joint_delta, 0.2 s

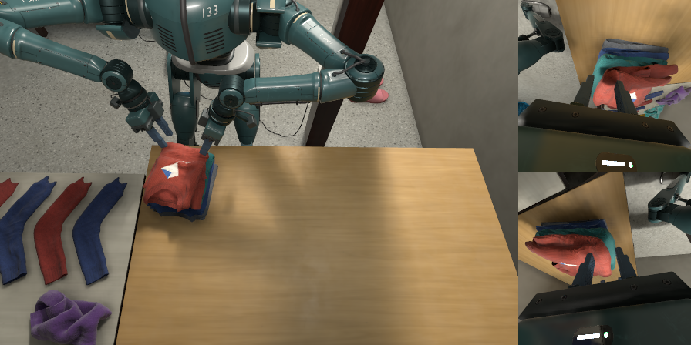R joints 118 42 -122 138 -104 46 12, 346 -70 109, 25 37 -89, -97 8 -24, 38. L joints 96 44 -99 131 -101 60 -7, 361 51 109, 19 -40 -90, 97 -8 24, 38. Torso joints 329. Base. Camera 799 219 859, -43 -1 -90, -7 100 2

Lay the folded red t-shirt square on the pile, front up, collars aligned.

R518512509496555507464500 L514505515493546513481500 B500500500
